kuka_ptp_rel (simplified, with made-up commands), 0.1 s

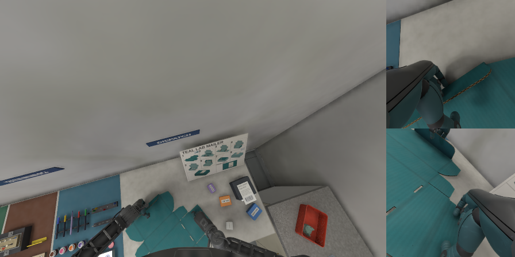R joints -19 29 -72 84 -61 -28 75, 41 -41 5, 0 1 -100, 70 71 0, 36, tips 15 11 111, 15 81 112, 6 44 74, -10 40 66. L joints -39 41 -27 100 8 -47 84, 91 284 29, -40 -37 -84, -62 -57 54, 37, tips 15 -12 112, 15 -84 113, 6 -44 74, -10 -40 66. Torso joints 703. Base. Head 0 66. Camera 220 0 994, 41 0 -91, 0 -100 0

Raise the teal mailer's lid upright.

R: GRIP(33.8)
R: SET_index({index_x -0.9, index_y 1.7, index_z 1.0})
L: PTP_REL {A1 -0.74, A2 0.44, A3 0.36, A4 1.33, A5 -0.09, A6 -0.61, A7 0.32}
L: GRIP(35.3)
